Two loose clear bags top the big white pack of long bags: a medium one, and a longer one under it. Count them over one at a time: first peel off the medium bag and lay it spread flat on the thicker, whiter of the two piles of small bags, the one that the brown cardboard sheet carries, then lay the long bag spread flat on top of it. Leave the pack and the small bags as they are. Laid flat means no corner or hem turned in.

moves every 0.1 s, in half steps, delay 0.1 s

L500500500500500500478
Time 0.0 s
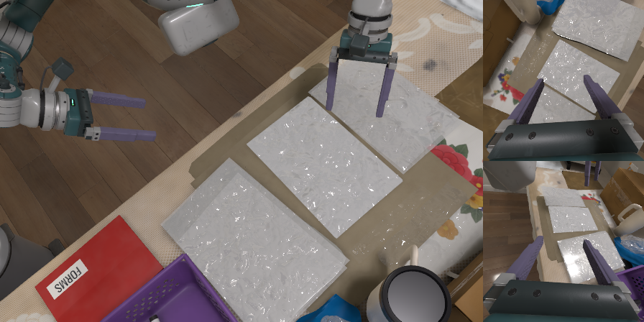C563 R438661354578559520537481409080e369641390 L532671358492589456403504526080e563640427

L492506490498504501500
L477516476493510504500
L463528460488514507500
L452536446487516509500
L453534449490514508500
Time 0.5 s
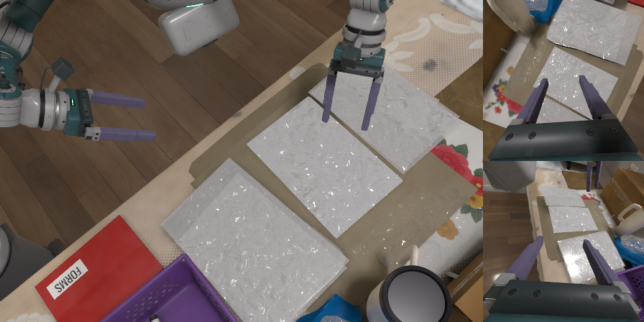C563 R438661354578559520537481409080e369641390 L525676350484586452406502534058e564638424

L467524461492510506500
L474518471493508504500
L476518473493506504500
L482518475495504503500e503474474
L482518475495504503500e492526482
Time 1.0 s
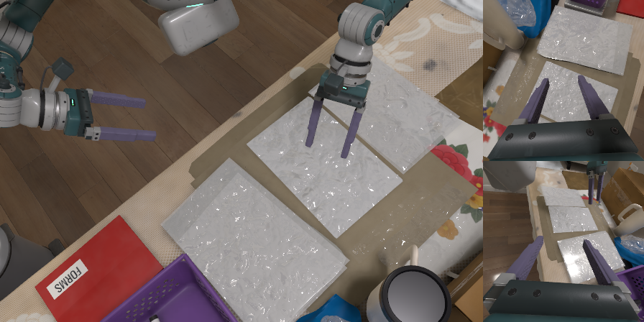C563 R438661354578559520537481409080e369641390 L518682342478583449408500540058e565630417

L467526461493508504500e475582477
L445538447492514508500e460602463
L438544437490516508500
L439546433488516507500
L437548430486516507500
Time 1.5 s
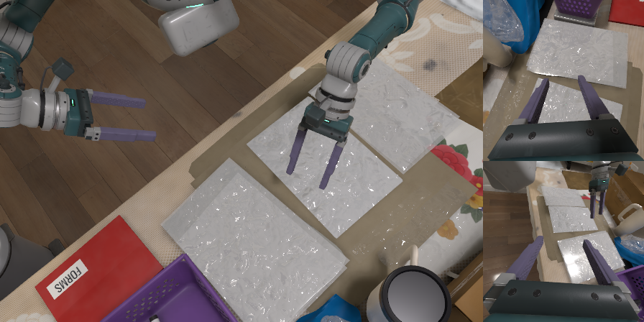C563 R438661354578559520537481409080e369642390 L506691328467577446414499550058e555652407

L437548430485516509500
L439548431487514509500
L441550431487514509500
L442546436487516509500
L449542442488516507500
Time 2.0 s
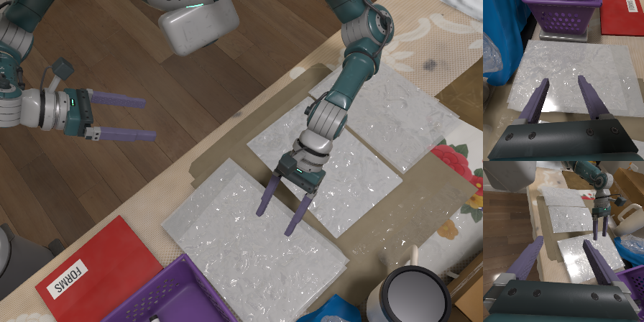C563 R438661354578559520537481409080e369642390 L489704311453568444422498563058e539662395

L460534453488514507500
L470526463487514509500
L483516479490510508500
L494508490
hold
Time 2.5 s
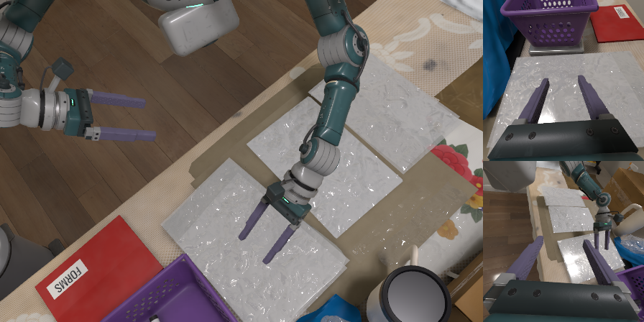C563 R438661354578559520537481409080e369642390 L481709302443560444430500571058e530663389

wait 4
L502500500
hold
hold
hold
L500504500
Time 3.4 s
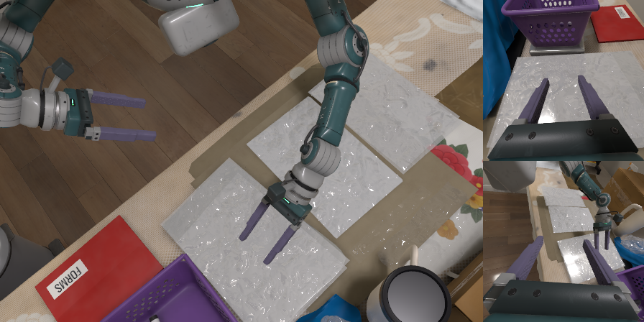C563 R438661354578559520537481409080e369642390 L482710303443560444429500571058e530663389

L500508500
L498510500
L498510500
L498510500
L500510500
